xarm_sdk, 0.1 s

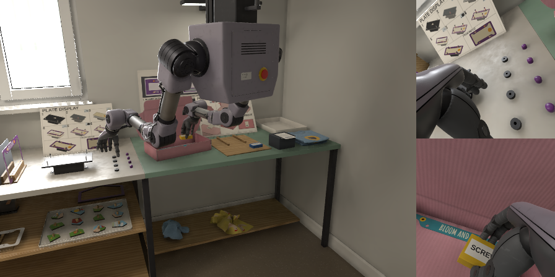R 658 -242 94, 8 23 -97, 94 -35 -1, 40, tips 15 19 124, 23 73 125, 5 74 126, -13 73 122, -32 68 110. L 631 229 108, 0 0 -100, -100 0 0, 96, tips 15 12 123, 26 -105 124, 5 -106 125, -16 -106 122, -40 -102 103. Base. Camera -808 822 610, 73 -62 -29, -65 -76 -2
right.set_servo_cartesian([658.0, -241.6, 94.0, -179.5, -14.2, 69.4])
right.set_gripper_position(350)
right.move_thumb(15.1, 18.9, 124.2)
right.move_index(22.9, 73.4, 125.3)
right.move_middle(5.0, 73.5, 125.5)
right.move_ring(-13.1, 73.4, 122.0)
right.move_little(-32.4, 67.6, 109.6)
left.set_servo_cartesian([631.4, 228.6, 107.8, -179.9, 0.1, -90.0])
left.set_gripper_position(850)
left.move_thumb(15.0, 12.0, 123.1)
left.move_index(25.9, -105.4, 124.4)
left.move_middle(5.0, -106.2, 125.3)
left.move_ring(-16.1, -106.3, 121.7)
left.move_little(-39.7, -102.0, 103.2)
base.move(0.0, 0.0, 0.0)

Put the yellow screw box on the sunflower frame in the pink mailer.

right.set_servo_cartesian([665.0, -237.7, 56.0, -179.9, -14.2, 69.2])
right.set_gripper_position(217)
right.move_thumb(16.1, 37.0, 120.2)
right.move_index(21.9, 63.4, 123.3)
right.move_middle(5.0, 67.5, 123.3)
right.move_ring(-13.2, 69.9, 120.9)
right.move_little(-32.4, 67.5, 109.5)
left.set_servo_cartesian([631.0, 228.3, 107.6, -180.0, 0.0, -90.0])
